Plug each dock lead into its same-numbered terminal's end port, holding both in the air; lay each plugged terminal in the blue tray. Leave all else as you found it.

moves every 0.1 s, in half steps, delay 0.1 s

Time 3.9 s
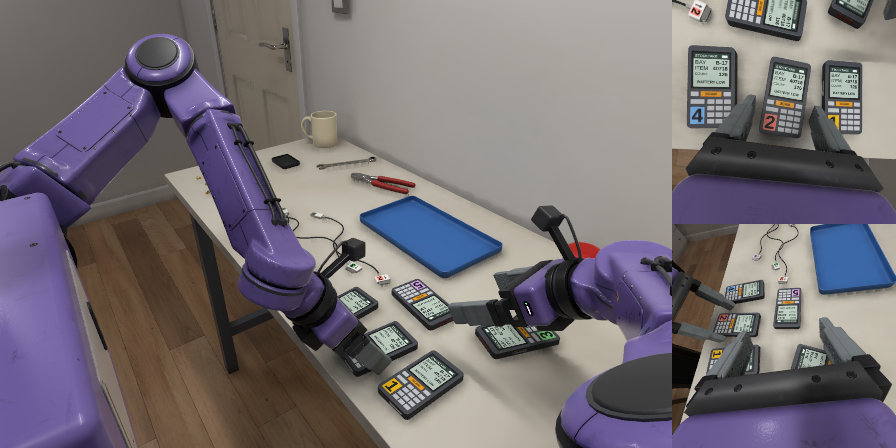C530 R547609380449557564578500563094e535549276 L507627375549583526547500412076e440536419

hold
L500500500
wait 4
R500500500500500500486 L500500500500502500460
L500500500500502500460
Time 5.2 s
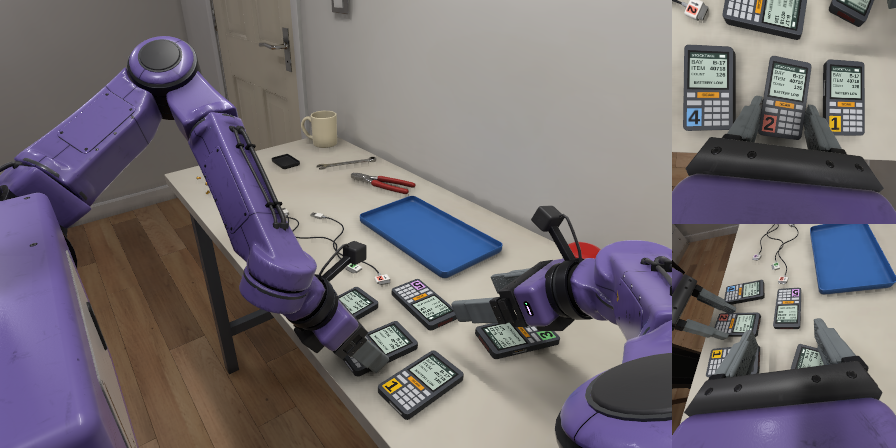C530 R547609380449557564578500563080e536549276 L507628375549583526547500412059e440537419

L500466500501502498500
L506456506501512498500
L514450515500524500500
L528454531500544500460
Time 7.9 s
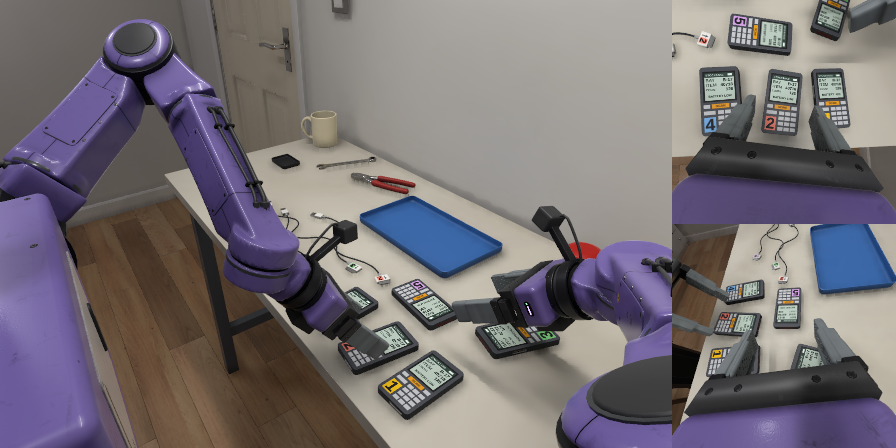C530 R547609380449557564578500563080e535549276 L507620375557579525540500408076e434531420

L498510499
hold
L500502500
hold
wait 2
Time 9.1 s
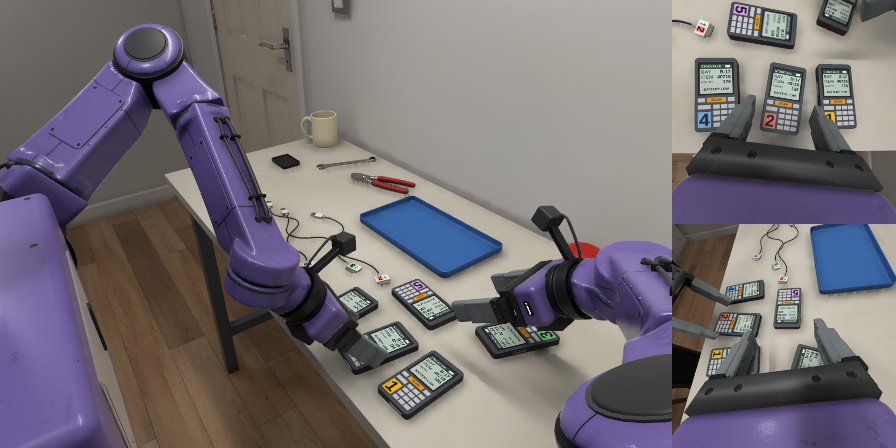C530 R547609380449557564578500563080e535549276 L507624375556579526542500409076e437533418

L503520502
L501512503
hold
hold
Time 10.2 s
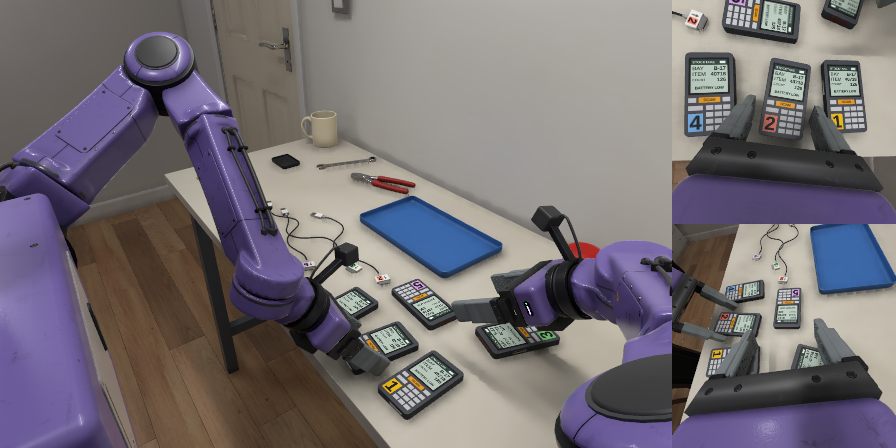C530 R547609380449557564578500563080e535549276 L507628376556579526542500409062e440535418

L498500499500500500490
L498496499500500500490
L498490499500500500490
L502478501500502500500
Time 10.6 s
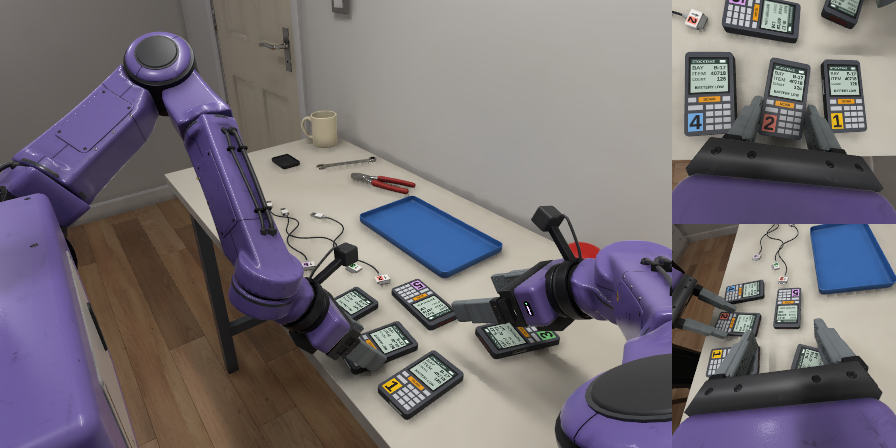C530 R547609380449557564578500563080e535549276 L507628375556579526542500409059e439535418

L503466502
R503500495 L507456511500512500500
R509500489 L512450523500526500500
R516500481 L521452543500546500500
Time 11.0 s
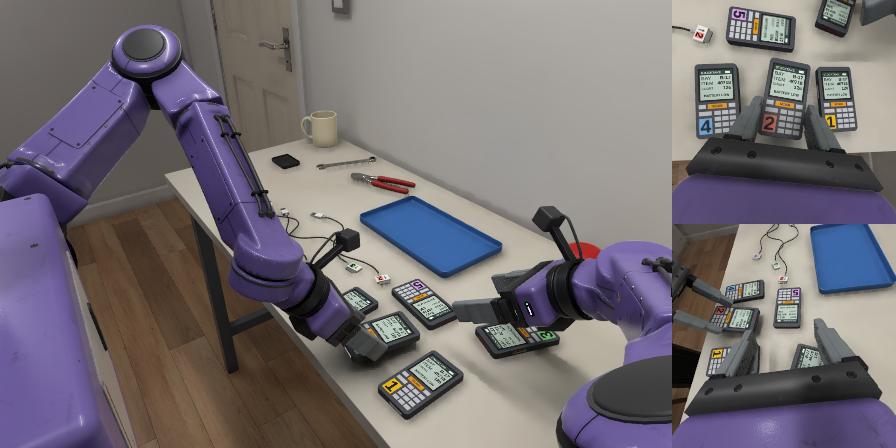C530 R547609379449557564578500563080e536549276 L508622377557579523538500407059e436533420

R522500474 L531460562500566500500
R526500471 L536470570500576500500e400514544
R526500471 L533474566499572497500e424510527
R522500474 L529478557499564497500e452514518
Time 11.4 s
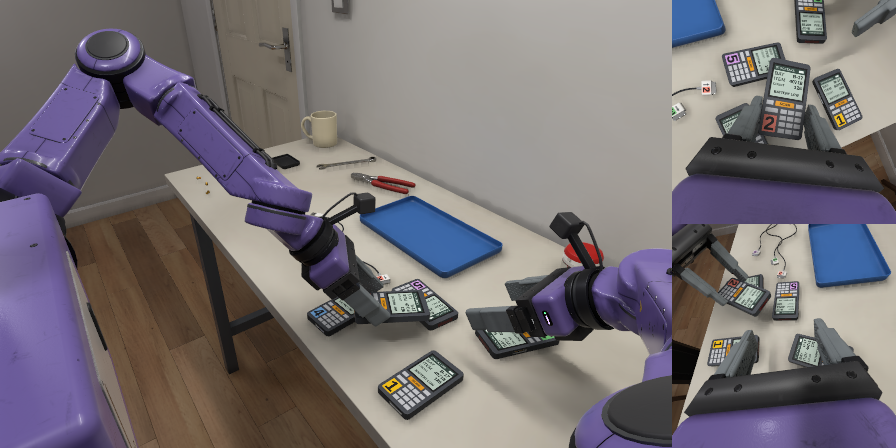C530 R551609375449557564578500562080e536549274 L513615387560580499498500400059e419534428

R521500475 L527480553499558497500e467534525
R520500477 L526482555501558498500
R519500479 L525484556501558498500e491574532
R517500480 L523484555501560498500e502580529
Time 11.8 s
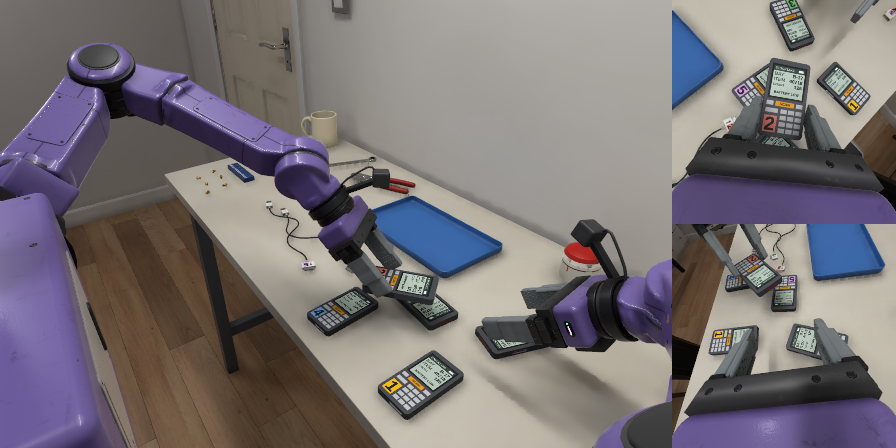C530 R555609370449557564578500562080e537550271 L518612397556579477462500407059e411540433

R510500487 L523484553498562499500e519570518
R501500503 L524484551498564499500
R478500529 L524486537499554497500
R454500559 L523488520499538497500
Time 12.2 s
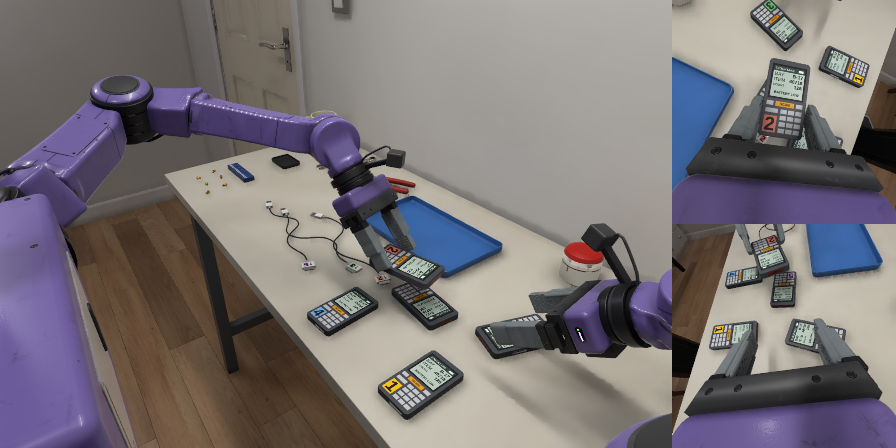C530 R556609369449557564578500563080e537551270 L522609407544579457431499428059e414552436

R431500587 L521492500501520498500
R417498602 L516496489
R414500603 L515498483
R422500593 L512500484
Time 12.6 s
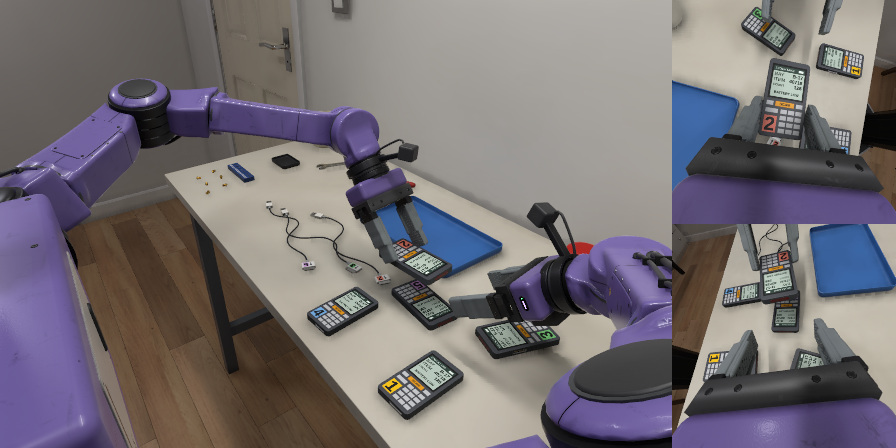C530 R544609385448557564578500563080e535549279 L526608407538579452422500437059e421553435

R441500572 L510498487
R459498550 L506498490
R477498528 L504498493
hold
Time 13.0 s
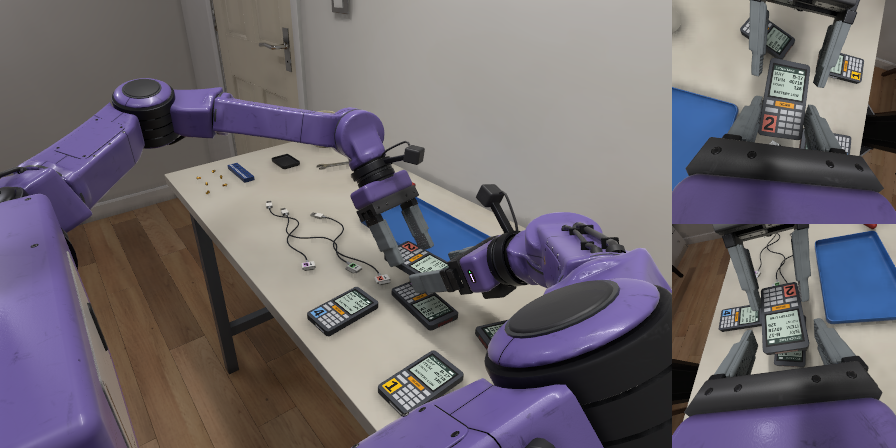C530 R534609397448557564578500563080e532549289 L528608405538579452422500437059e423553434

hold
R500500500
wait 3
R500500500500500500460
R500500500500500500460
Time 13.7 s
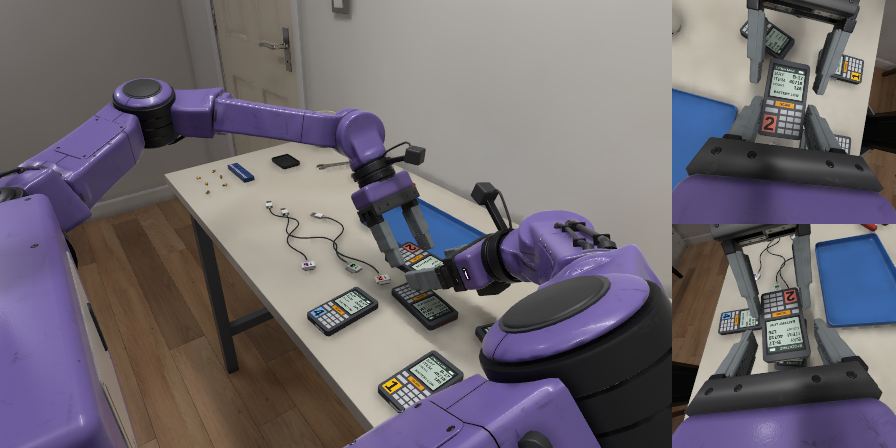C530 R533609398449557564578500563080e531549290 L528608405538579452422500437059e424553434

R500500500500500500460
R500500500500500500490
R499500497500500500490 L500498500499502497500
R498500499500500500490
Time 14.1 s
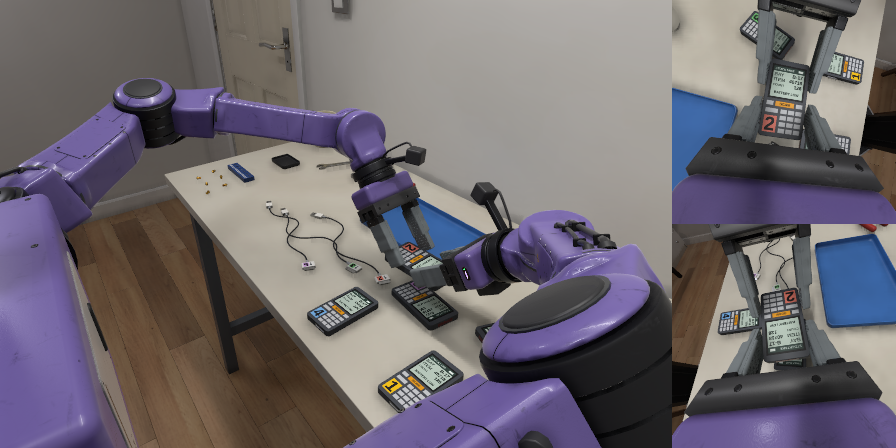C530 R533609398449557564578500563059e531549290 L528608405538579452422499437059e424553434

hold
hold
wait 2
L500498500501500498517
hold
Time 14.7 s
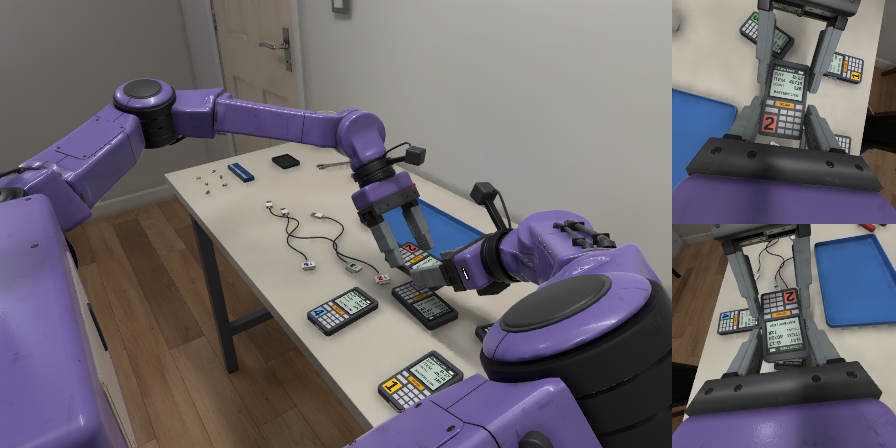C530 R533609398449557564578499562059e531549290 L528608405538579452422499437059e424553434

hold
hold
L498498499
L496492502
R501498498 L492484509
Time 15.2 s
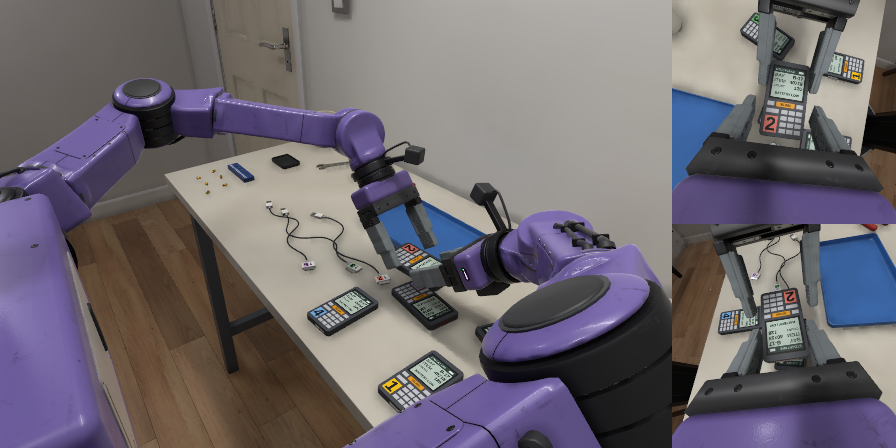C530 R533609398449557564578500563059e531549290 L528608405539579452422500437076e423553434

L484474519502502501500
R503498495 L476474530504508505500
R509498489 L467490541508520507500
R516498481 L462516549509532508500
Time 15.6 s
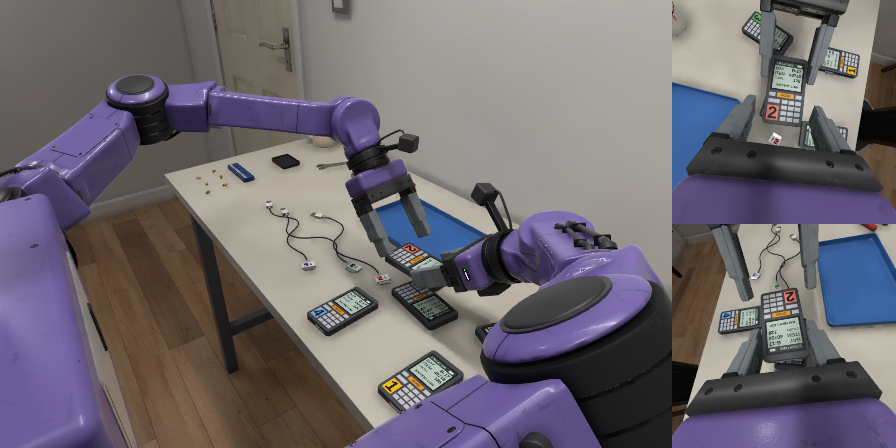C530 R534609398449557564578500563059e531549290 L525604409536580452420500440076e421552434

R521500475 L461552551503542502500
R520500474 L466576547497544498500
R517500480 L473582535487536495500
R510498487 L482570522484524495500
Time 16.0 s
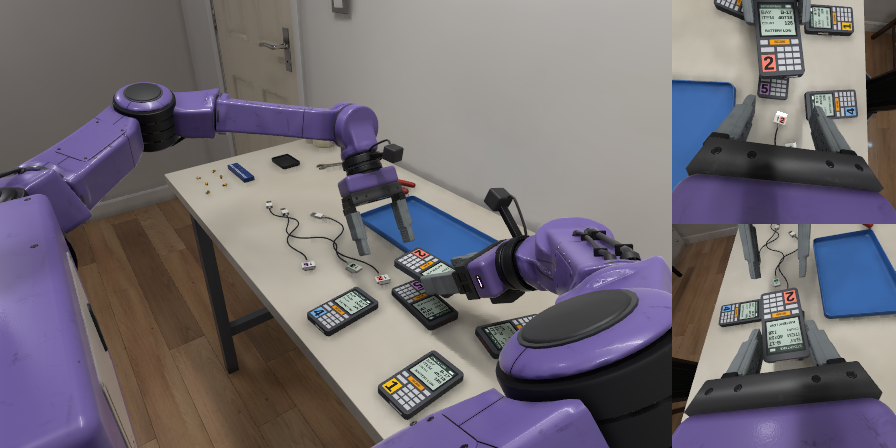C530 R537609393449557564578500562059e532549287 L518613417523581446408500461076e423555435

R504498493 L489548510489512496500
L496528502497506498500
L500512500
hold
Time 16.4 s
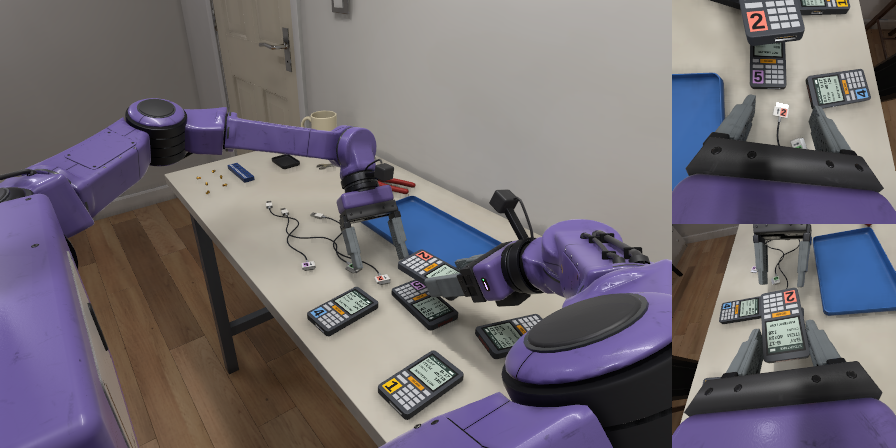C530 R538609392449557564578500563059e533548286 L516621420520577439405500469076e425561435

hold
hold
hold
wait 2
L501504498500500500461
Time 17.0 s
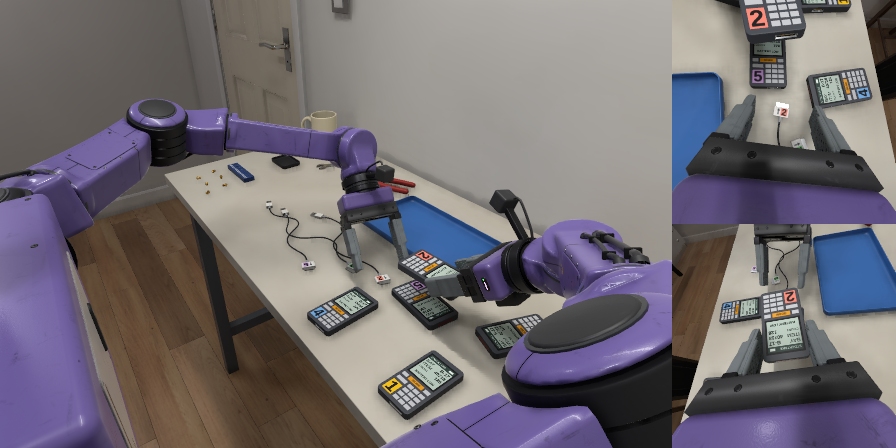C530 R538609392449557564578500563059e533548286 L517622420520577439405500469076e425561435

L502512497
L501522494500502500500
L502528492500504500500
L503526495500504500500
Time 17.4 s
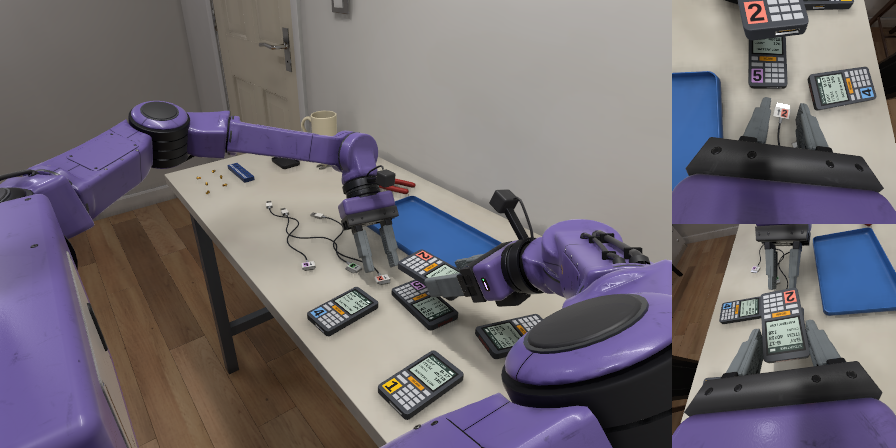C530 R538609392449557564578500563059e533548286 L517624419520577439405500470037e426562435

L503520495
L501510498500502500500
hold
L500500500
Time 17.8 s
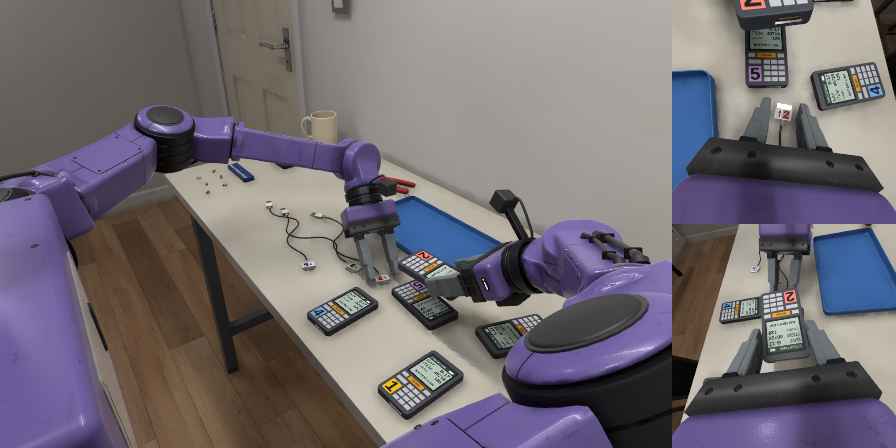C530 R538609392449557564578500563059e533548286 L517628418518577439404500471037e428564434

hold
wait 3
L500500500500500500463
hold
hold
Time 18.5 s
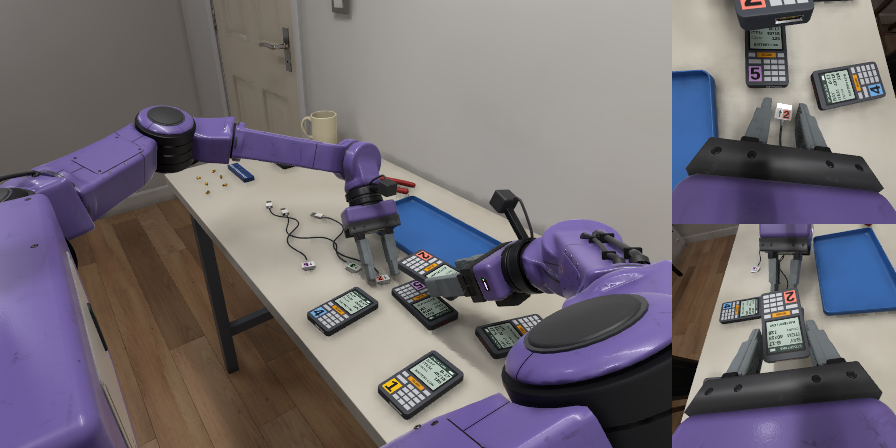C530 R538609392449557564578500563059e533548286 L517628418518577439404500472025e428564434

hold
L498496499
L498490499
L498480499
L500466500500498500500
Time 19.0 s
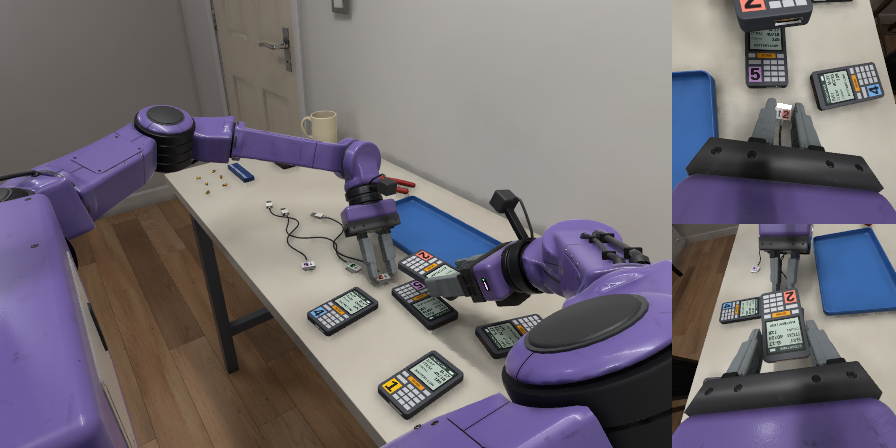C530 R538609392449557564578500563059e533548286 L517627418518577439404500471025e428564434

R495498504 L498450499500490500500
R491498511 L494436499500478500500
R484496519498500499500 L489428498500466500500
R480496523499500497500e495500516 L488428497498456499500
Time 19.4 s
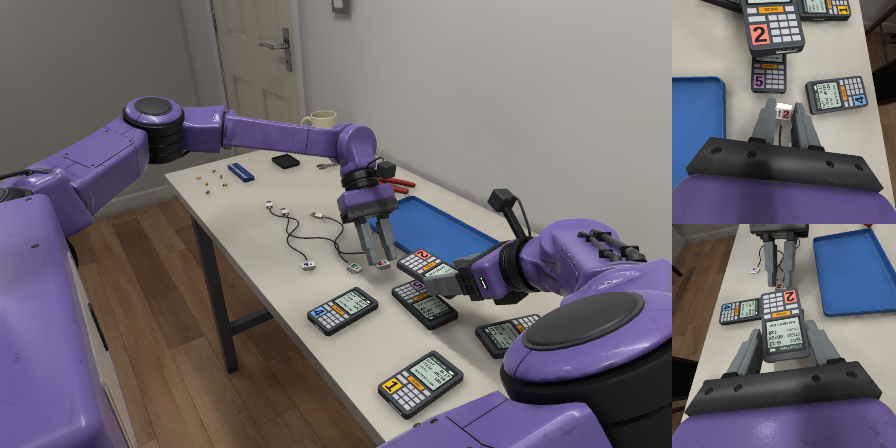C530 R537609393449557564578500563059e532548286 L517618418523577441407500463025e424561435

R480496523499500497500e495500513 L492440493498454499500
R484498519 L499456486500460500500
R490498513 L508474479500474500500
R496498507500500500500 L513488478
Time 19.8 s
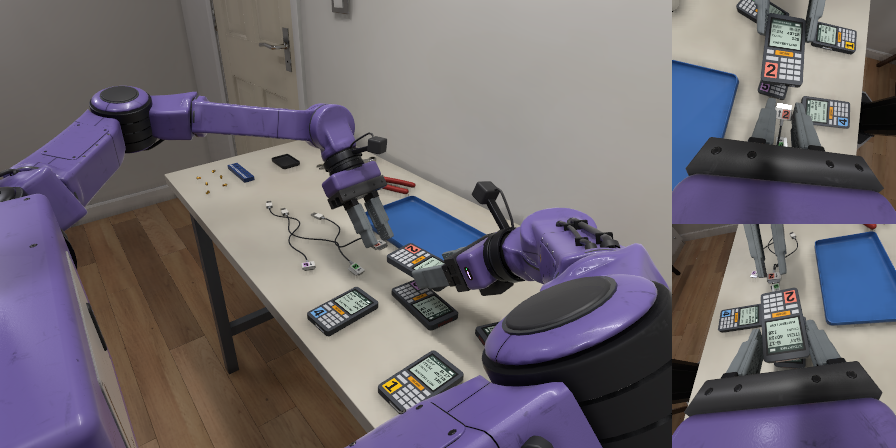C530 R534609397450559563578499563059e531548289 L516608417538577449420500440025e412556437

L514498480
L511502485
L506502490500498500500
hold
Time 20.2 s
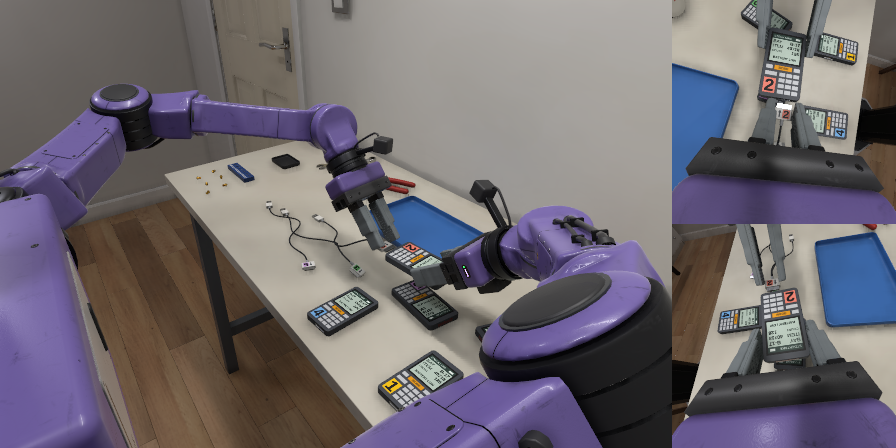C530 R534609398450559563578499563059e531548290 L518607413540577450422500438025e413555437

L501500498
hold
hold
hold
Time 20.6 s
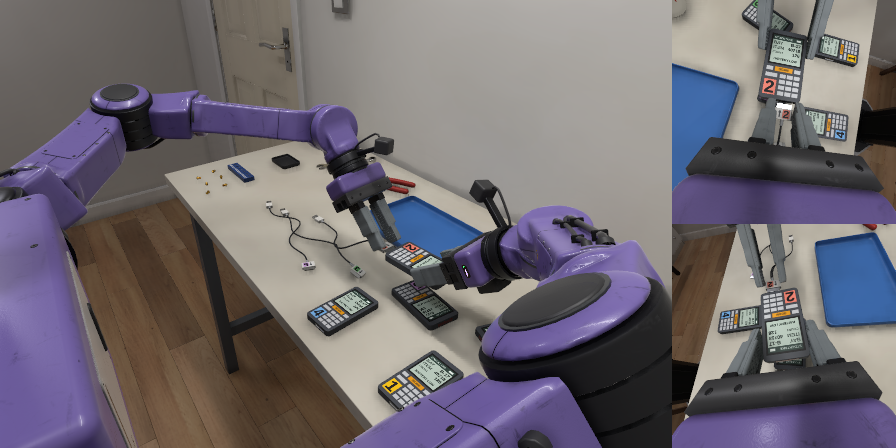C530 R534609398450559563578499563059e531548290 L518607413540577450422500437025e413555437

hold
hold
L499500497
L502500497501500503500
L504500493
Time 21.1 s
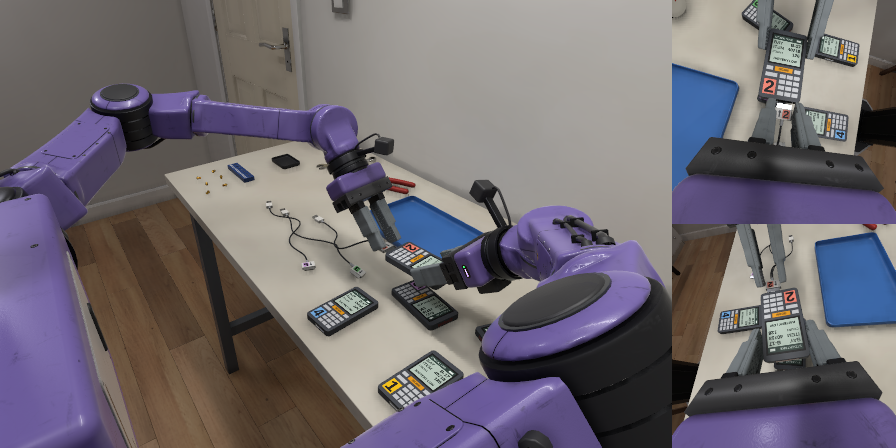C530 R534609398450559563578499563059e531548290 L518607413540577450422500437025e413555437

L505498491
L506500490
L509498489499500497500
L510500487
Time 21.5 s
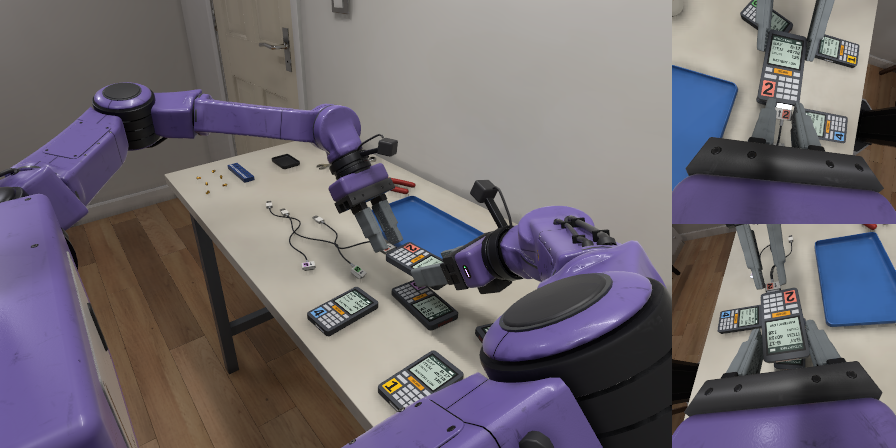C530 R534609398450559563578499563059e531548290 L519607412539578451422499437025e414555437

L511498485497500498500
L508498486497500498500
L506498490
hold
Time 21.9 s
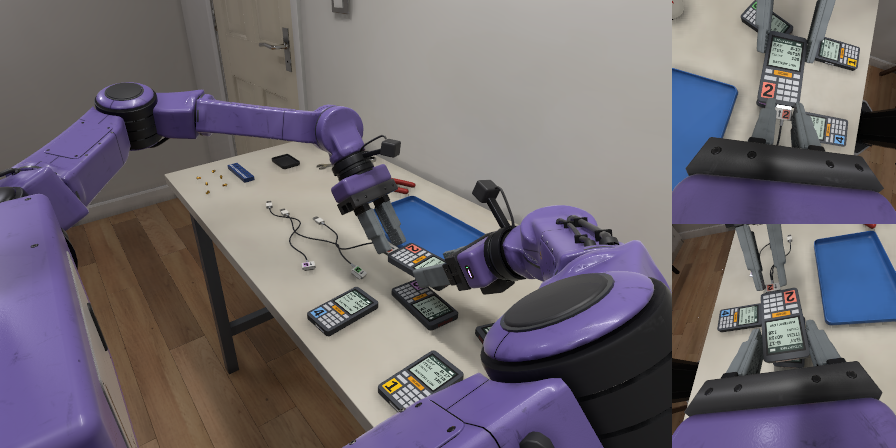C530 R535609397450559563578499563059e531548290 L520607411540577451423499437025e415555437

hold
hold
hold
L507500488
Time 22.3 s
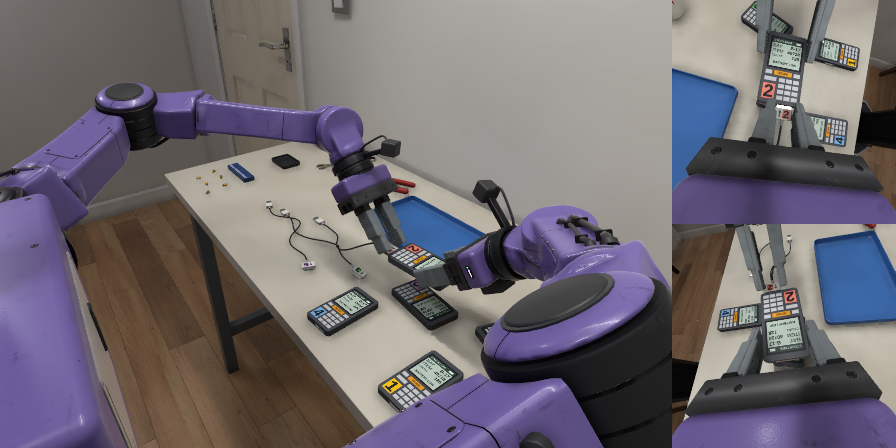C530 R535609397450559563578499563059e531548289 L520607411540577451423499437025e415555437

L510500483497500498500
L514498480496500495500
L514498480
L510498483
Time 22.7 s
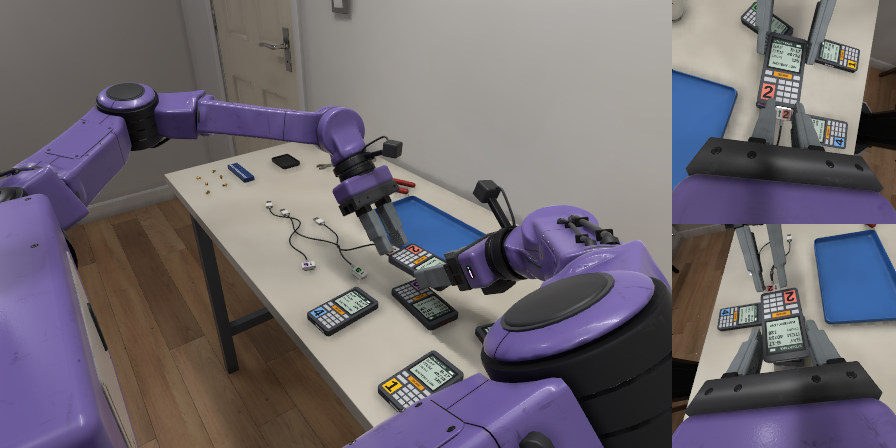C530 R535609397450560563578499563059e531548289 L521608410540577451423499436025e416555437

L506498485
L499498495498502499500
L494498503500502500500
L488498509
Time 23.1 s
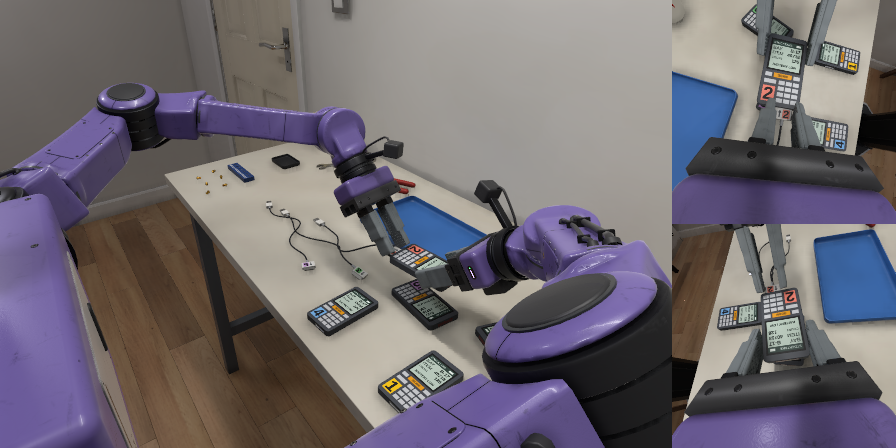C530 R535609397450560563578499563059e531548289 L521607410541577451423500436025e416555437

R491500507 L489500510500502500500
L491500507
L495500504
hold
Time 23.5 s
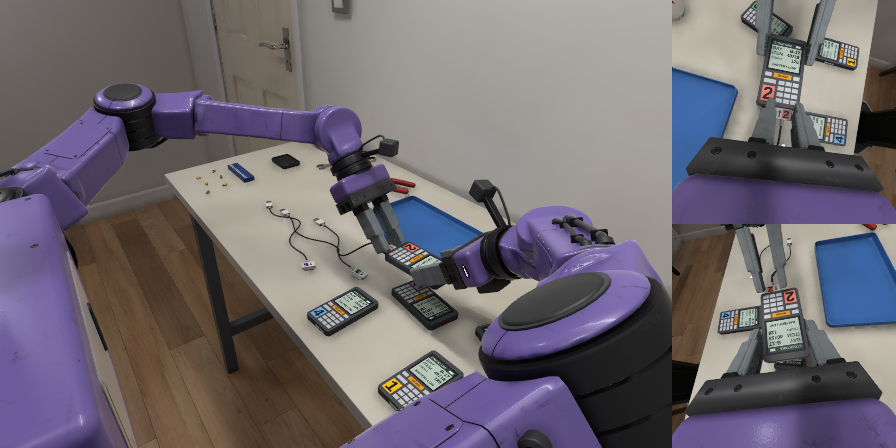C530 R533609398450559563578499562059e531548290 L520607411540577450422500437025e414555437

L499500502502500501500
hold
hold
L498498503500500500540
L498498503500500500540
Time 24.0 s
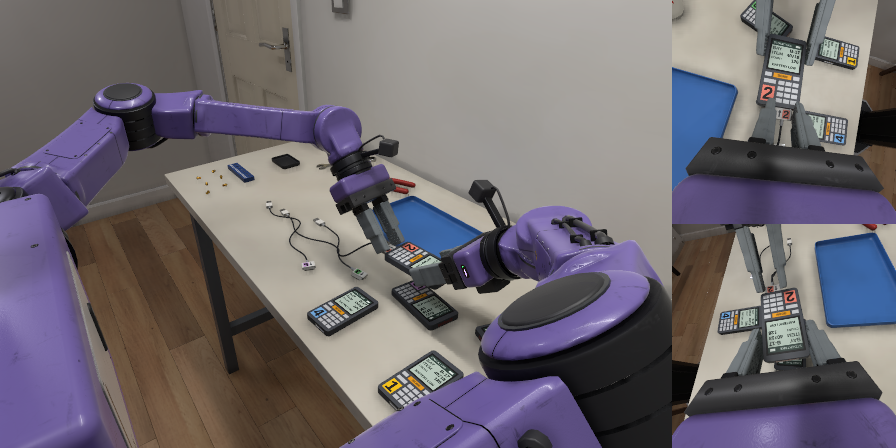C530 R533609398450559563578499563059e531548290 L520607411540577451422500437025e414555437

L498498503500500500540
L498500499502500501522
Le501492498
hold
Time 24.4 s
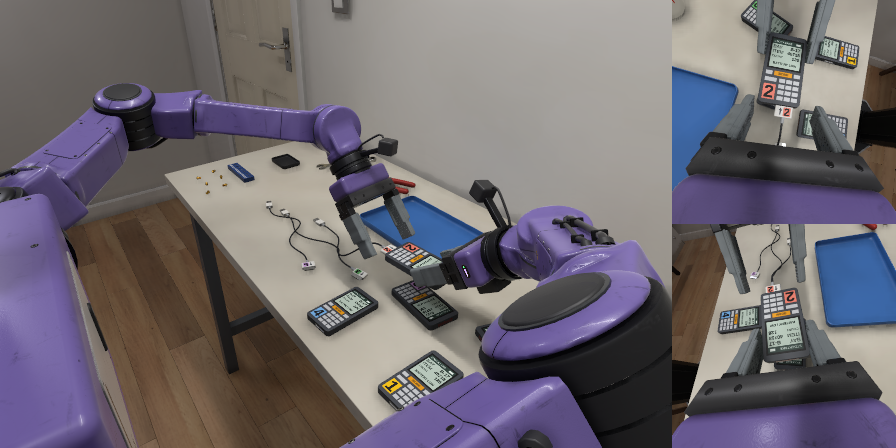C530 R533609398450559563578499563059e531548290 L519607412540577451422500437080e414555437

L501498498
L507498500498500499500
L515496497
L528500484495500497500
